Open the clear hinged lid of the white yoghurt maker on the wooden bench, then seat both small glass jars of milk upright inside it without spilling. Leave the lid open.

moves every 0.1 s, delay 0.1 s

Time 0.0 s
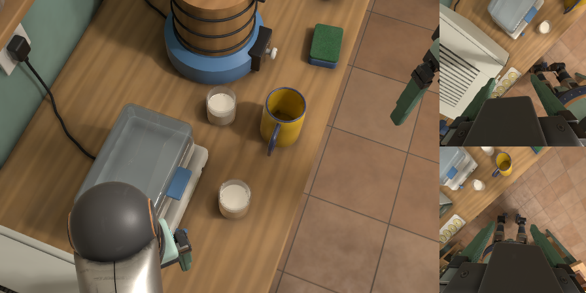C565 R572655335500600500592500540080e642607323 L484663281500600500592500539080e500617212

hold
L504502502503500500500
L512506505508499499500
L518510506512499499500
L522512508514499499500
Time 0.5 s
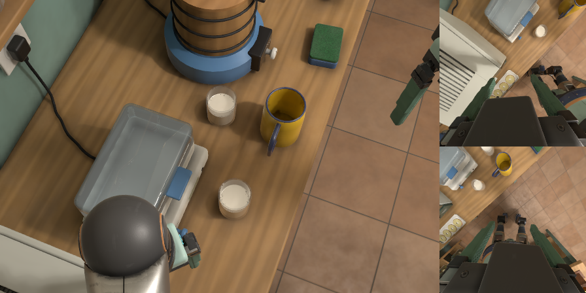C565 R572655335500600500592500540080e642608323 L488665282501600508591496540080e499620209

L524512510516498499500
L524512510516498498500
L522511508514499498500
L521509509513500499500
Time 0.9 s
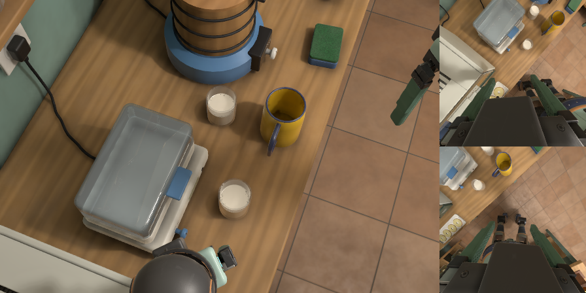C565 R572655335500600500592500540080e642608323 L498670285503595531590484540080e495635200

L520507509512500500500e504514486
L519507508512499499500e517490475
L519507505512499499500e519491473
L513505503509500499500
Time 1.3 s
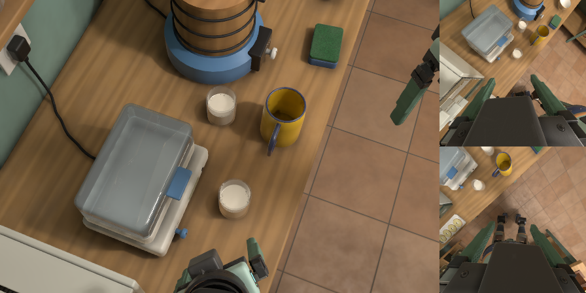C565 R573655335500600500592500540080e642607323 L507674288504587549589475538080e496643193

L504503501
hold
hold
hold
L499500500500499499500
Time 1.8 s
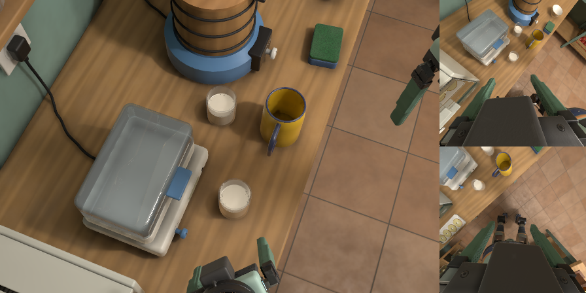C565 R572655335500600500592500540080e642607323 L509675289504585553589472536080e499643188

L499502501499498499500
L498506502499497498500e495507504
L497510503499496496500e493512506
L496514505498495495500e491513508
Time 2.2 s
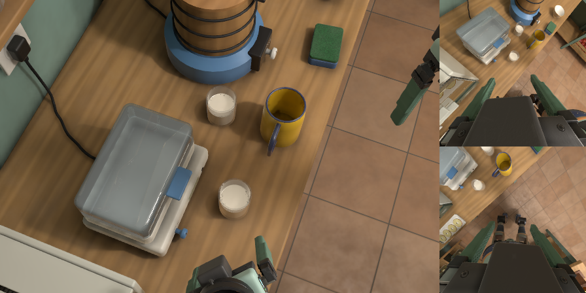C565 R572655335500600500592500540080e642607323 L508677289505585553587470539080e498644189

L497518507497493494500e490513510
L498522508496492493500e488518514
L499525510495491493500e486521518
L501528512494491493500e486519522
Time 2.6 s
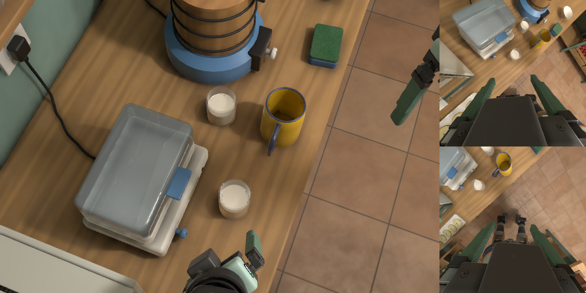C565 R572655335500600500592500540080e642608323 L507686292508587549579464550080e494650194

L503530514493490494500
L506532516492490495500
Re500500501 L508533517492491497500e488516534
L509533517491491499500e489511536
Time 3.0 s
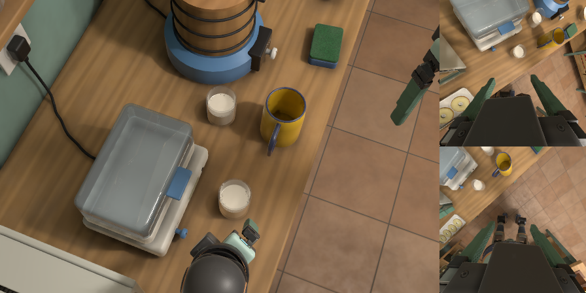C565 R572655335500600500592500540080e642608323 L509700299510591539567465565080e488659206

L510532518491490502500e491510542
L510532518491490505500e493506544
L508529518492491509500e495501544
L505524517493491512500e498498545
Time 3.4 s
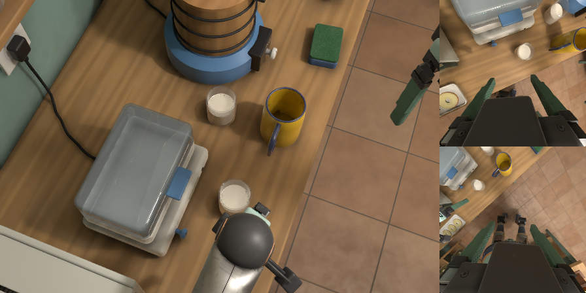C565 R572655335500600500592500540080e642608323 L513714307500596527558478578080e485664224

L503521516495491514500e501493545
L499516516497492516500e504490543
Re500500501 L495510515500493518500e507487540
L492506515502493519500e508484536
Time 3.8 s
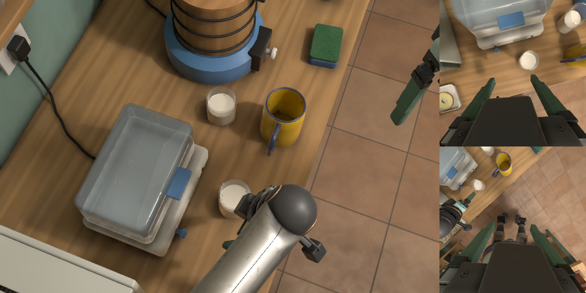C565 R572655335500600500592500540080e642607323 L514722314476595519550495586080e486661244

L488501515504494520500e511482535
L486495516506495520500e512482531
L486492515507496518500e513482527
L486489514508497517500e514482524
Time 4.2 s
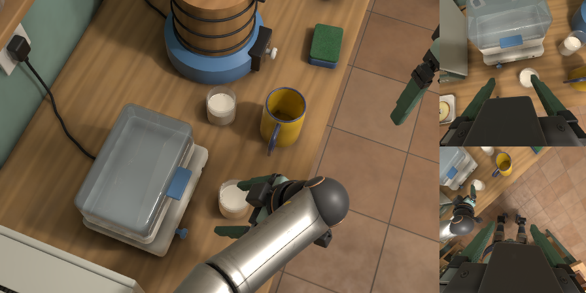C565 R572655335500600500592500540080e642608324 L508722321447582522542503590080e490653259

L487487513508498516500e513483520
L488486511507499514500e512485516
L490487510507499512500e510488513
L493490508506499509500e508490510
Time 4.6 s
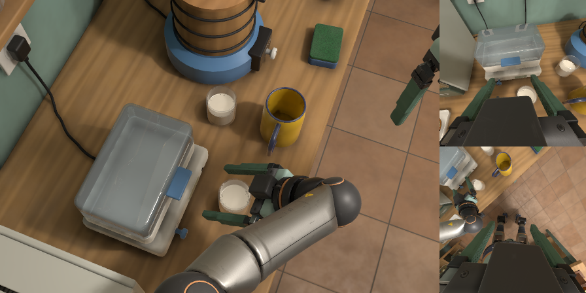C565 R572655335500600500592500540080e642608324 L502717326430565529539502592080e496646268

L495492505504500506500e506494507
L497495503502500503500e503497503
hold
hold
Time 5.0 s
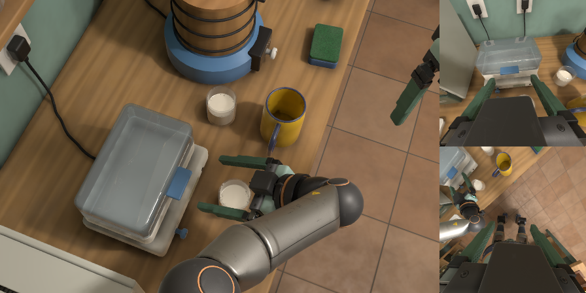C565 R572655335500600500592500540080e642608324 L500714328425557532538499592080e499643271

hold
L494510499499500500460
L489521499499500500460e494516497
L485527500500500500460e492523495
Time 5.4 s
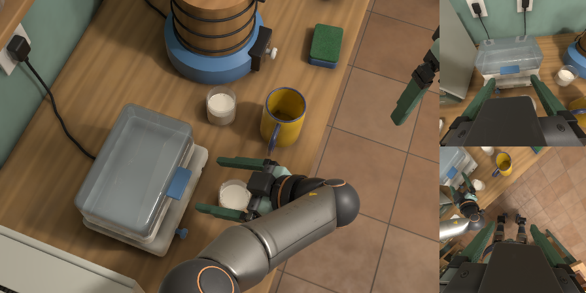C565 R573655335500600500592500540080e642608324 L499717328424558531538500592074e499644271

L484529501500501500460e492527494
L483526502500501501460e491526491
L482519504500500500464e493523491
L484507506500500500500e494513491
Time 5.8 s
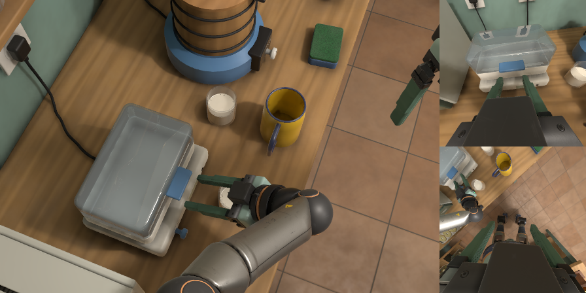C565 R572655335500600500592500540080e642608324 L491729329424557531539501592038e495655268

L487493505e495501491
L490481504
L491470504
L488464505500500501500
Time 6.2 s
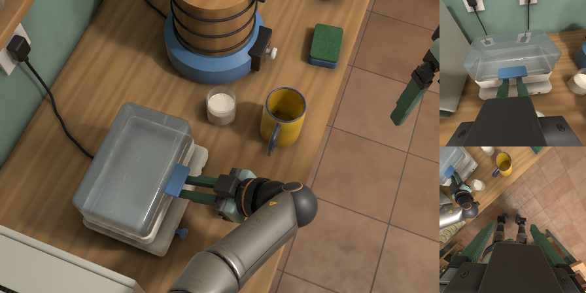C565 R572655335500600500592500540080e642608324 L486724331424557532539501592016e493657265

L484462506
L480463508501499501500e498483490
L477466509501499502500e499483491
L474467510
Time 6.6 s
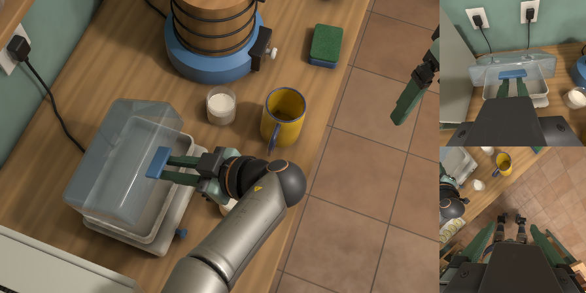C565 R572655335500600500592500540080e642608324 L478708334423556532538500592016e491650259

L472470511
L469475512500500501500
L466479513
L464484514500500501500
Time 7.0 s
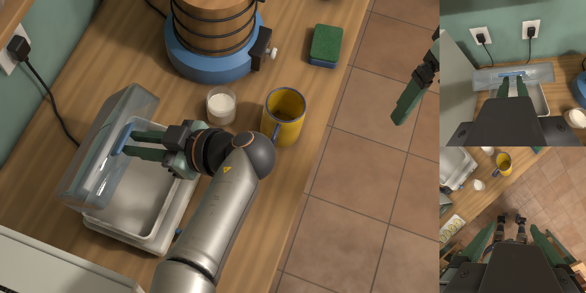C565 R572655335500600500592500540080e642608324 L465696340423555532538501592016e491645256

L463488514e502497504
L463493515500500501500e503499508
L464497515e503504509
L469501513501501501500e503505510
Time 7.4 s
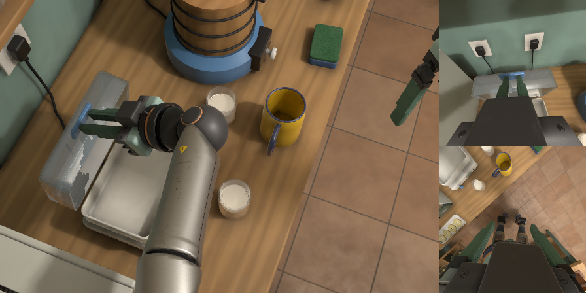C565 R572655335500600500592500540080e642608324 L449691347422554532538501592016e491645258

L476502509
L487502505500500501500
hold
hold
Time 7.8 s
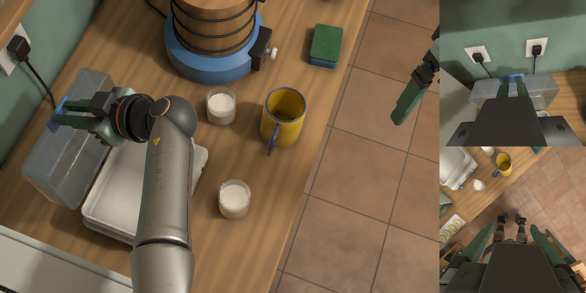C565 R572655335500600500592500540080e642608324 L440692350422553532538501592016e493646262

hold
L514498496500502500540
L529498494500504499540
L537501499499509498540
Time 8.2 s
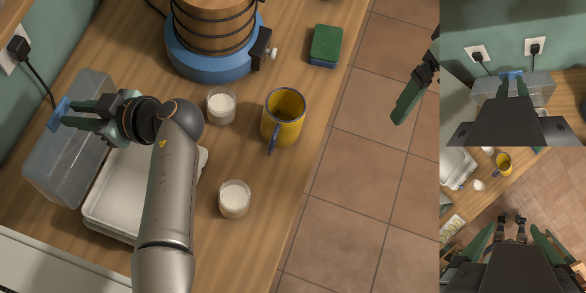C565 R572655335500600500592500540080e642608324 L445692349422553534541501591022e492646261

L539506507497514498540
L536509514495517498540e499497495
L530510518495518497535e500497499
L528511519495518497500
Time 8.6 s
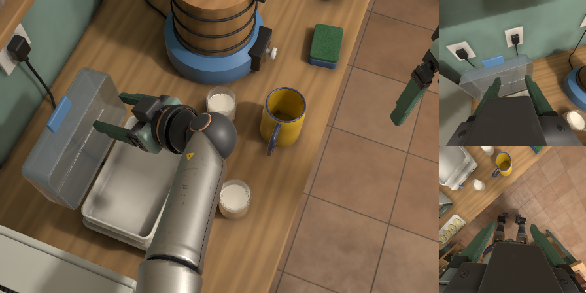C565 R572655335500600500592500540080e642608324 L461694353433557547559503580058e491645256

L527514519496518497500
L527517519496518497500
L527518518495518497500
L528520518495518497500e503501507
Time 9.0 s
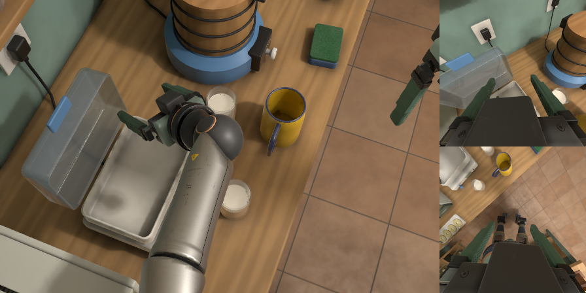C565 R572655335500600500592500540080e642608324 L473700361450563559579505561080e491646257

L528522518496519497500
L527523517496518497500
L528525516495518497500
L528526516495518497500
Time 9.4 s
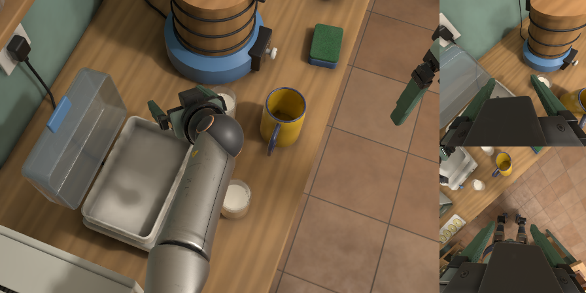C565 R572655335500600500592500540080e642608324 L486710368471569566593505536080e492648261

L529527516496518497500
L528527516496518497500
L528528515496518497500
L525525513496516498500
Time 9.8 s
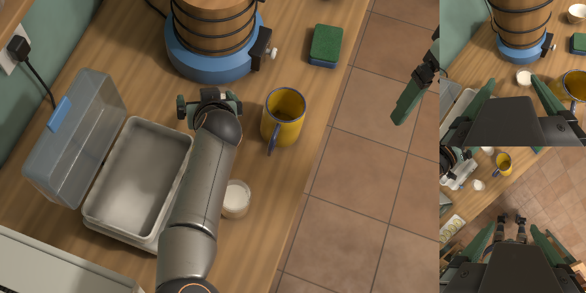C565 R572655335500600500592500540080e642608324 L498722376492574567600502510080e495653268

L520521510497513498500
L512512506498508499500e505508508
hold
hold
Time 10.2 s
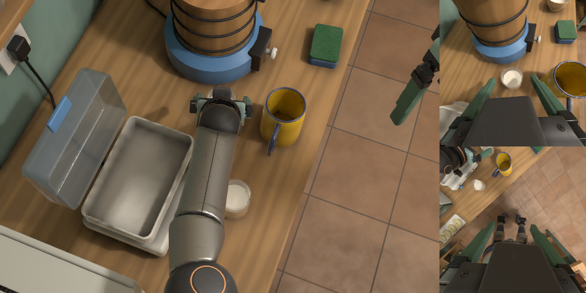C565 R572655335500600500592500540080e642608324 L505729379504577564600500494080e499660274

hold
hold
hold
L499509505
L499518510
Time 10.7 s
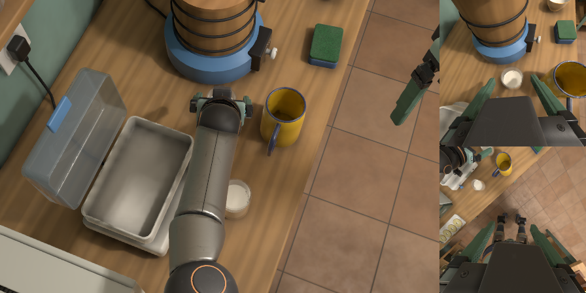C565 R572655335500600500592500540080e642608324 L505729379504576564600500494080e499660274

L501524513
L500524513500500499500
L500521510
L500515506
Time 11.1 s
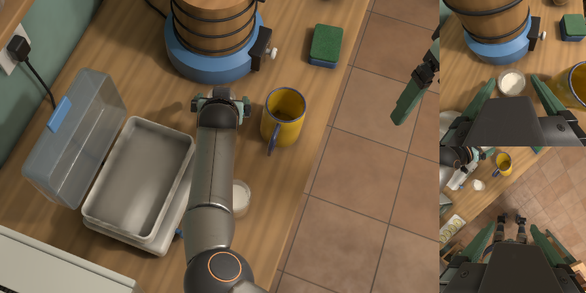C565 R572655335500600500592500540080e642608324 L505739385504577564600499494080e504668280

L500508503
hold
L500501500
L500501500500500501460
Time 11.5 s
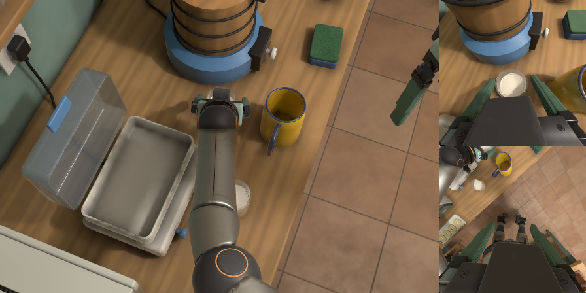C565 R572655335500600500592500540080e642608324 L505742386504577564600499494080e507672281

L500500500500500500460
L500500500500500500460
L499501500500500500460
L500501500500500500460
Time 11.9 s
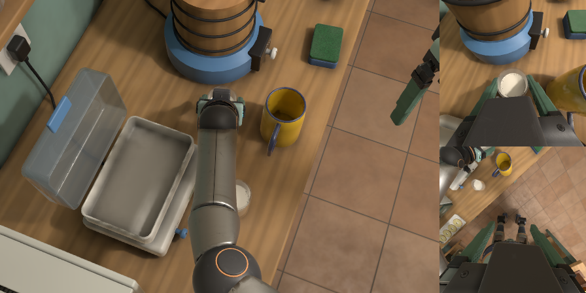C565 R572655335500600500592500540080e642608324 L505742386504576564600500494061e507672281

L500501500500500500490
L500501500500500500490
L500501500500500500490
hold
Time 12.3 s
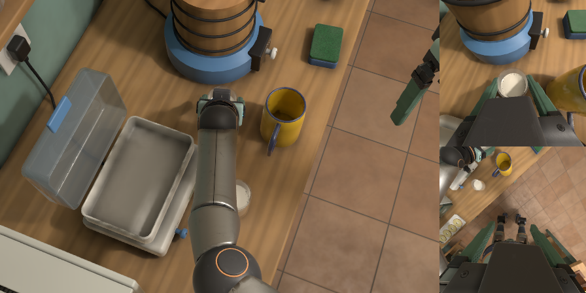C565 R572655335500600500592500540080e642608324 L505742386504576564600500494061e507672281

hold
L502492498
L503481495
L502468493500498500500e488473490
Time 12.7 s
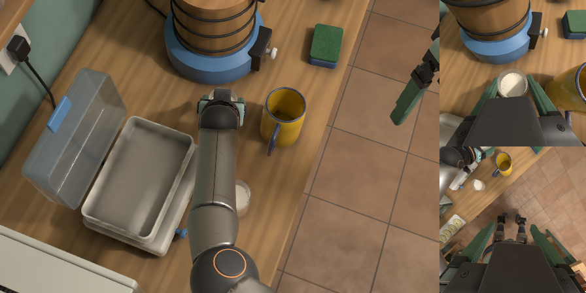C565 R572655335500600500592500540080e642608324 L505741385504577564600500494061e506671281

L500462489500496500500e487465489
L497459485500493500500
L492461481500489500500
L487468479501485500500
